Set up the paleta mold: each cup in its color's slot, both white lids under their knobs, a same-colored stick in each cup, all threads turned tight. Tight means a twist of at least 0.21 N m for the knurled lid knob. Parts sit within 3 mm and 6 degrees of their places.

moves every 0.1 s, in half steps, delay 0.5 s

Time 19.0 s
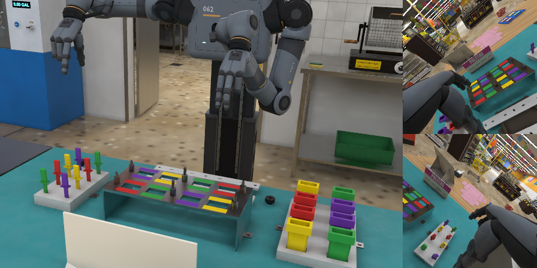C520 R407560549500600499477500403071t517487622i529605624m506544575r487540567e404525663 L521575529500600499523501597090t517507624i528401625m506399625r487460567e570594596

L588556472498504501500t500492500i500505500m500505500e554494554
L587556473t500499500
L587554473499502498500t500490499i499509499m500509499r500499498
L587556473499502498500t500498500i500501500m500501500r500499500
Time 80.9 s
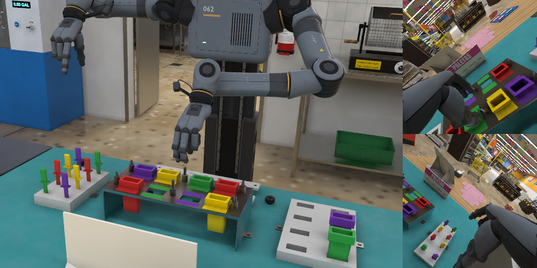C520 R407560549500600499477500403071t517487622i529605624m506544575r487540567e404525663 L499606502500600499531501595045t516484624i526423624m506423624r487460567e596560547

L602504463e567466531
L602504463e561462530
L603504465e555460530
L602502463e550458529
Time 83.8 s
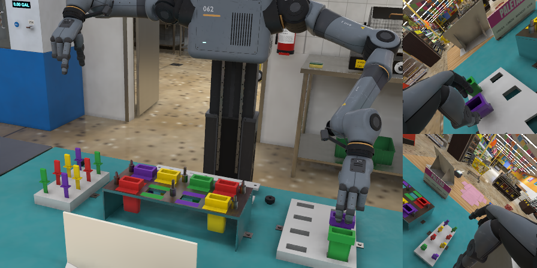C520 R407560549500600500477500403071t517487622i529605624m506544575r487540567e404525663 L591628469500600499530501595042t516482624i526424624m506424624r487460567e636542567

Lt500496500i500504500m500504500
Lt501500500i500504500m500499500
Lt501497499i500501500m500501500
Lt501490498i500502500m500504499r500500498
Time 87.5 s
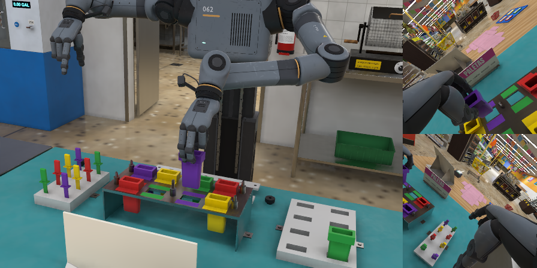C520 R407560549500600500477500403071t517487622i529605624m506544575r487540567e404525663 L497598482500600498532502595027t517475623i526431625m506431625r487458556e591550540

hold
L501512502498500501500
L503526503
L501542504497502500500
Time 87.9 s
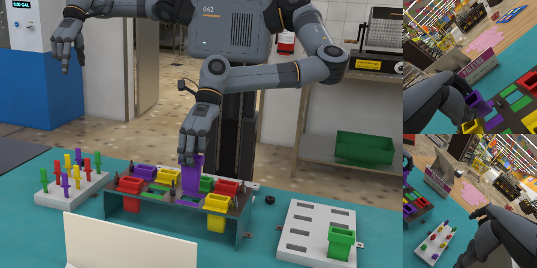C520 R407560549500600499477500403071t517487622i529605624m506544575r487540567e404525663 L497599482499600498532502595027t517475623i526431625m506431625r487458556e591550540

L500552503
L500560503
L500560500
L502558499e492518509
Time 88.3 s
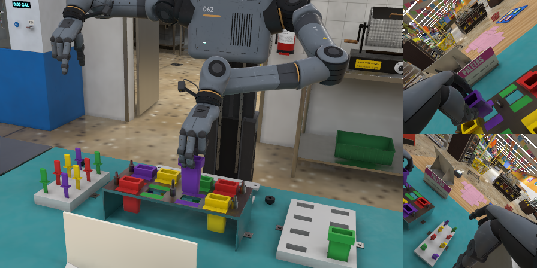C520 R407560549500600500477500403071t517487622i529605624m506544575r487540567e404525663 L498602482499600497532503595027t517475623i526431625m506431625r487458556e592552541

L500554500e491516508
L501542502e494514508
L501528502
L500512500
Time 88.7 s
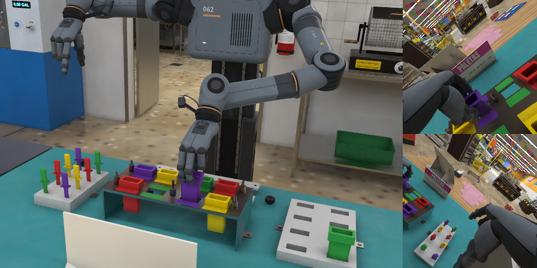C520 R407560549500600499477500403071t517487622i529605624m506544575r487540567e404525663 L498614482499600496533504594027t517475623i526431625m506431625r487458556e590557543

L500504500
hold
hold
Lt501492499i500504499m500504499
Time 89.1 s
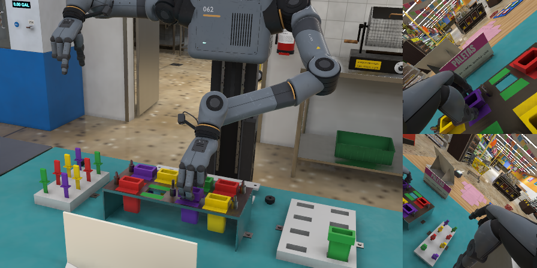C520 R407560549500600500477500403071t517487622i529605624m506544575r487540567e404525663 L498623482499600496533504594027t517475623i526431625m506431625r487458556e588560545

Lt500501500i500501500m500501500
Li500499500m500499500
Lt500501500i500498500m500498500
Lt500501500i500498500m500498500
Lt500503500i500497500m500497500
Lt500509500i501493500m500494500r500501504
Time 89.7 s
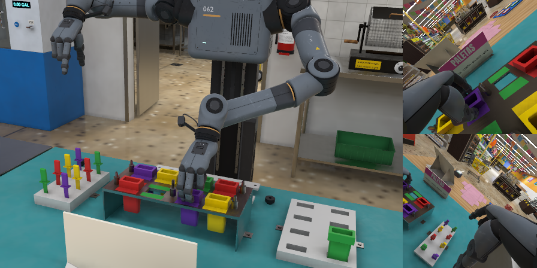C520 R407560549500600500477500403071t517487622i529605624m506544575r487540567e404525663 L498624482499600496533504594028t516476624i526431625m506431625r487458556e588560545

Lt500510500i501495500r500502506
Lt501509500r500502506
Li500499500r500500506
Lr500500504
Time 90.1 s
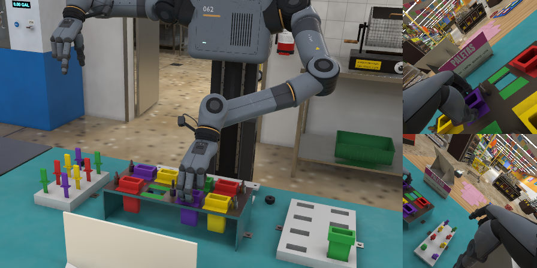C520 R407560549500600500477500403071t517487622i529605624m506544575r487540567e404525663 L498624482499600496533504594032t516477624i526428625m506428625r487458556e588560545

hold
Lt500501500r500500501
Lt500499500r500500501
L500490500
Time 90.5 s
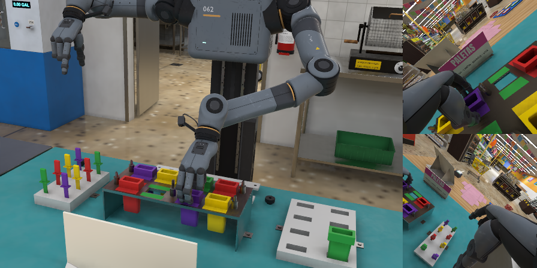C520 R407560549500600499477500403071t517487622i529605624m506544575r487540567e404525663 L498624482499600496533504594047t517486623i526423625m506423625r487460563e588560545

L500476500t499498500
L510460497t499498500
L529450492t500498500
L556452480
L582464471503498500500e564468502
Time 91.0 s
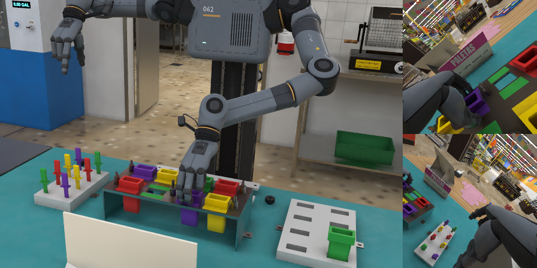C520 R407560549500600500477500403071t517487622i529605624m506544575r487540567e404525663 L498623482499600496533504594048t517487623i526423625m506423625r487460567e588560545

L598480469t500499500e570468507
L603490465e567472512
L603498465e564476518
L603500465e556476518
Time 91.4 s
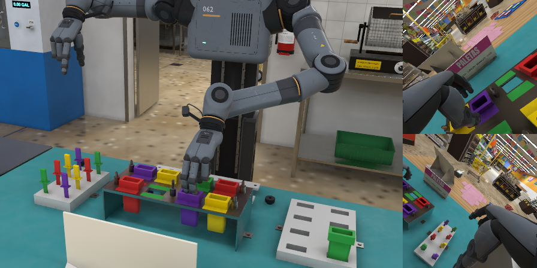C520 R407560549500600499477500403071t517487622i529605624m506544575r487540567e404525663 L504614480499600496533504594046t517485623i526423625m506423625r487460567e595556544

L604504466502500499500e552476519
L603504465e546474519
L604508466e541476518
L603508465e535476518
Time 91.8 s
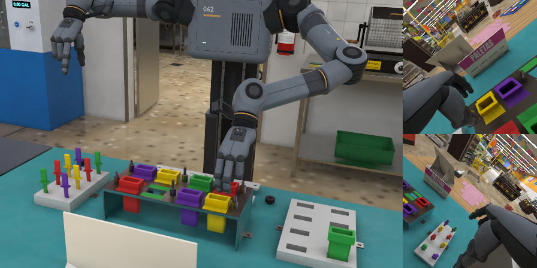C520 R407560549500600499477500403071t517487622i529605624m506544575r487540567e404525663 L528611472499600497532503595045t517484623i526423625m506423625r487460567e610550547

L603508465503498500500
L601508466
L597510467
L593514468
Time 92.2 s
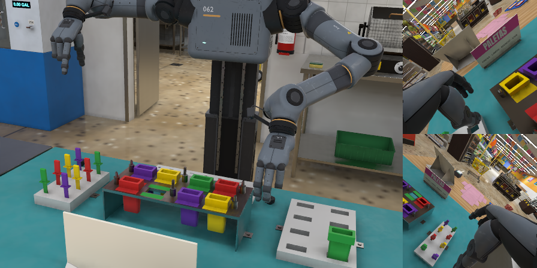C520 R407560549500600499477499403071t517487622i529605624m506544575r487540567e404525663 L547612465500600498532502595045t517484623i526423625m506423625r487460567e620544551

L582520471
L571526476
L549528484
L525526493
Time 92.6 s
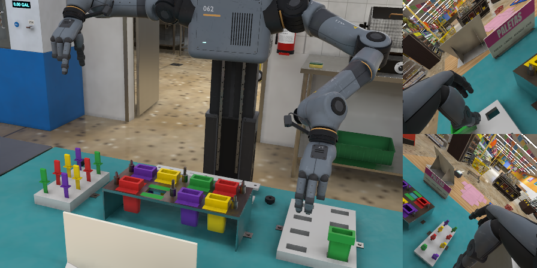C520 R407560549500600499477500403071t517487622i529605624m506544575r487540567e404525663 L571614457499600499531501595045t517484623i526423625m506423625r487460567e625540554

L507518499
L500508500
hold
L500500500
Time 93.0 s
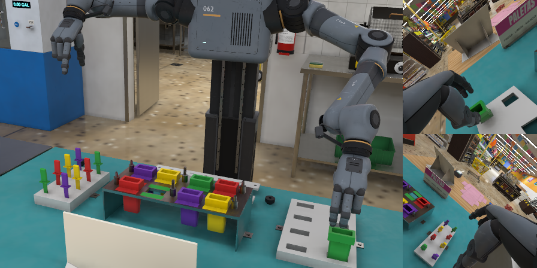C520 R407560549500600499477500403071t517487622i529605624m506544575r487540567e404525663 L585620452499600499531501595045t517484623i526423625m506423625r487460567e625540554

hold
hold
L500508500502500499500
L501518502
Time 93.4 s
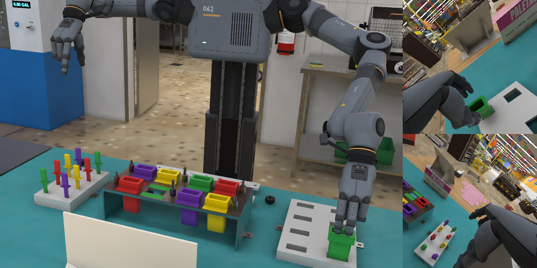C520 R407560549500600499477500403071t517487622i529605624m506544575r487540567e404525663 L585622452499600499531501595045t517484623i526423625m506423625r487460567e625541554

L500528500
L500532500t500497500i500503500m500504500e489512496
L500526500t500495500i500505500m500506500e491508495
L502516499i500505500m500506500
L500508500t500496500i499505500m500506500
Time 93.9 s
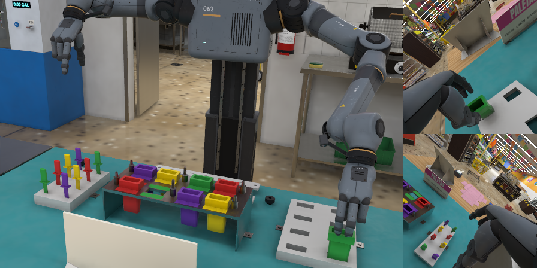C520 R407560549500600499477500403071t517487622i529605624m506544575r487540567e404525663 L585624452500600500531500595045t517484623i526423625m506423625r487460567e624542553

L500504503t500496500i499505500m500506500
Lt500496500i499505500m500506500
Lt500501500i499506500m500501499
Li499506500
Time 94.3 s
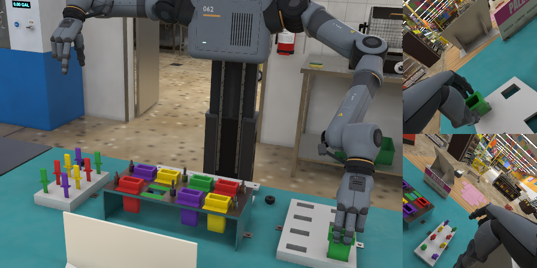C520 R407560549500600500477500403071t517487622i529605624m506544575r487540567e404525663 L585629452500600500531500595035t517480624i526428625m506429625r487460567e622544553

Lt500495499i500501499m500504499
Lt501486498i500502499m500507499r500500498
L500500500t502481496i500505498m500508498r500500497
L500498500i499507498m500509497r500500497
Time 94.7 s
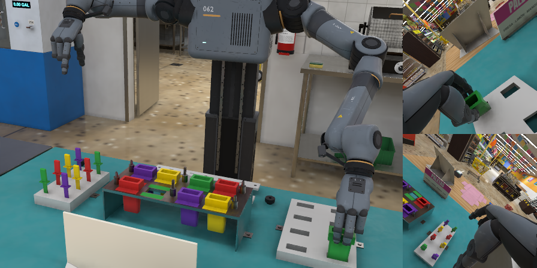C520 R407560549500600499477499403071t517487622i529605624m506544575r487540567e404525663 L585629452500600499531500595030t517479624i525433625m506433625r487460567e622545553

L500484500i499508498m500510496r500500497
L500468500500498500500r500500497
L500446500r500500497
L497430503r500500497
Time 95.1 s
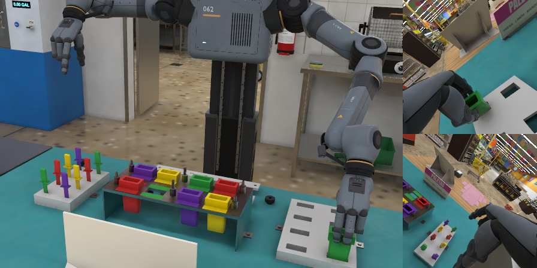C520 R407560549500600500477500403071t517487622i529605624m506544575r487540567e404525663 L585629452500600500531500595027t517477623i525433625m506434625r487460564e622545553

L484414505
L469406510r500499497
L449410516
L431422523e506466498
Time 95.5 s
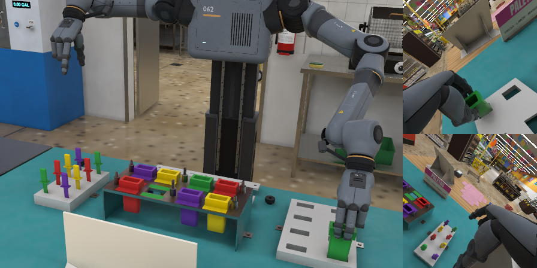C520 R407560549500600500477500403071t517487622i529605624m506544575r487540567e404525663 L585621452500600499530501595027t517477623i525433625m506434625r487460561e624542553

L416440527500502500500t501484496r500499499
L408452529
L400466533
L400474533
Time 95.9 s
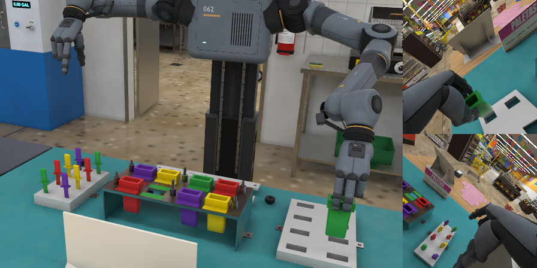C520 R407560549500600500477500403071t517487622i529605624m506544575r487540567e404525663 L577602455500600499530501595027t517477624i525433625m506434625r487459557e629534555

L399480534
L397484532e462512472
L396488534e459510472
L396488534498502501500
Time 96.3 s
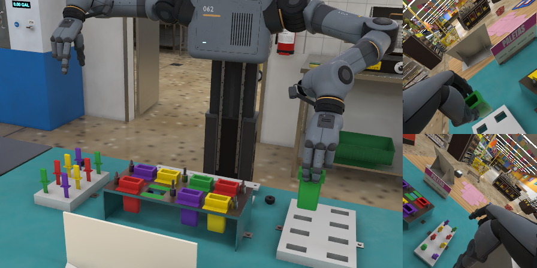C520 R407560549500600500477500403071t517487622i529605624m506544575r487540567e404525663 L557593462500600499531501595027t517477623i525433625m506434625r487458557e627531553

L397488535
L399488534
L399488534
L397490535e430508472
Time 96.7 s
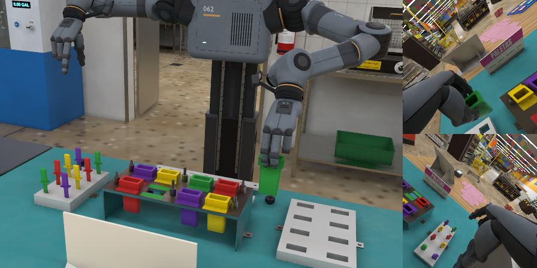C520 R407560549500600500477500403071t517487622i529605624m506544575r487540567e404525663 L538590468500600499531501595027t517477623i525433625m506434625r487458557e619534547

L396488534e427504474
L397490532498500501500e423506478
L400496533e420510485
L403502533e420510491
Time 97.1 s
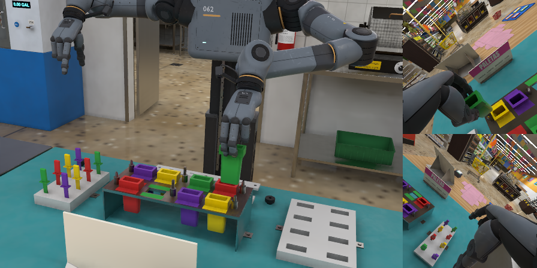C520 R407560549500600500477500403071t517487622i529605624m506544575r487540567e404525663 L516588475499600499532502595027t517477623i525433625m506434625r487458557e606538541

L410516532e421512495
L420532529e429516501
L443546518498502501500
L465552511
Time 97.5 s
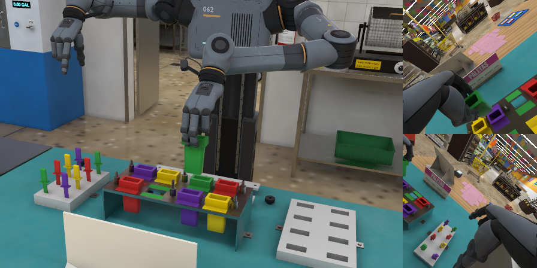C520 R407560549500600499477499403071t517487622i529605624m506544575r487540567e404525663 L494586482499600498532502595027t517477623i525433625m506434625r487458557e590540536

L487546506
L497530503
L501514502
hold
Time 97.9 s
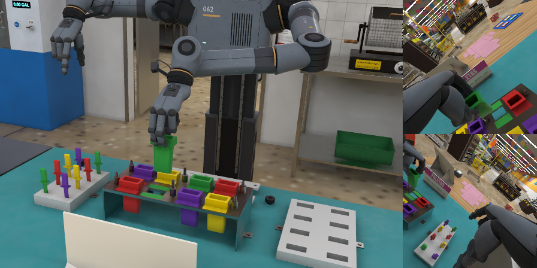C520 R407560549500600500477500403071t517487622i529605624m506544575r487540567e404525663 L476593488499600498532502595027t517477623i525433625m506434625r487458557e575543536

hold
hold
hold
hold
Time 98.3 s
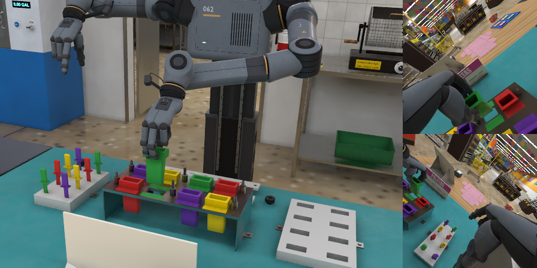C520 R407560549500600500477500403071t517487622i529605624m506544575r487540567e404525663 L475599489499600498532503595027t517477623i525433625m506434625r487458557e572546537

L502512499503502497500
L499526498505504496500
L499542498
L500552500502502499500
L500558500e492518509
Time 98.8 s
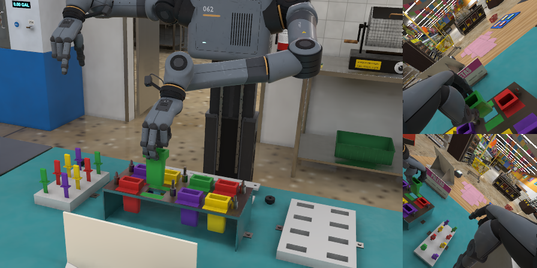C520 R407560549500600500477500403071t517487622i529605624m506544575r487540567e404525663 L475599489499600498532503595027t517477623i525433625m506434625r487458557e573546537

L500558500e489518509
L501558502e488520510
L501556502
L500542500
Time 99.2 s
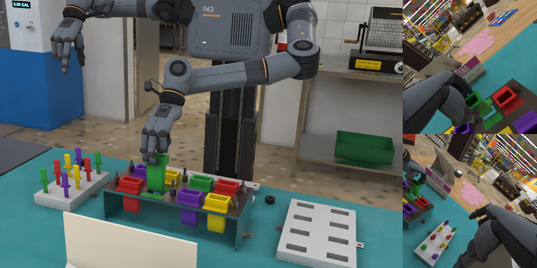C520 R407560549500600500477500403071t517487622i529605624m506544575r487540567e404525663 L475607489501600500534500594027t517477623i525433625m506434625r487458557e571549539

L501528502
L501514502
hold
L500500500t500484497m500511496r500499500
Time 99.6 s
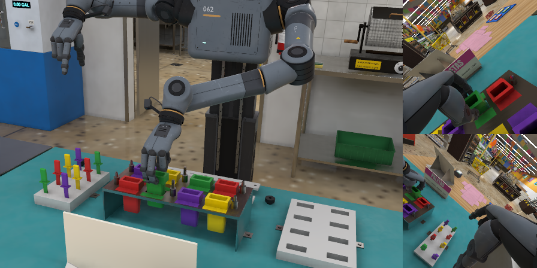C520 R407560549500600499477499403071t517487622i529605624m506544575r487540567e404525663 L475620489501600500535499594027t517477623i525433625m506434625r487458557e568553541

hold
hold
hold
Lt500491498i500503499m500505498
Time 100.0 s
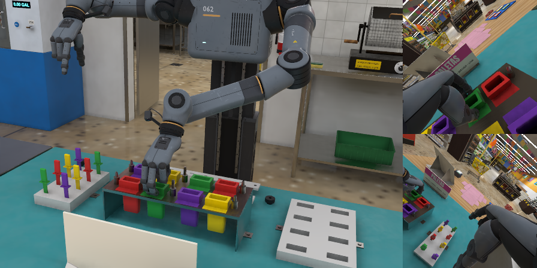C520 R407560549500600500477500403071t517487622i529605624m506544575r487540567e404525663 L475624489501600500535500594027t517477623i525433625m506434625r487458557e567555542

Lt500499500i500499500m500500501
Lt500501500m500499500
Lt500501500i500499500m500499500
Lt500502500i500498500m500498499
Lt500503500i500497500m500497500
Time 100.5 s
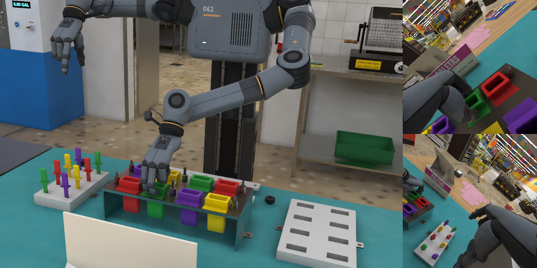C520 R407560549500600499477500403071t517487622i529605624m506544575r487540567e404525663 L475624489501600500535500594027t517478624i525434625m506435625r486457557e567555542

Lt500508500i501490500m500490500r500501504
Lt500505500i501489500r500501505
Lt500501500i501490500r500501505
Li500496500r500501505
Li500501500r500501505
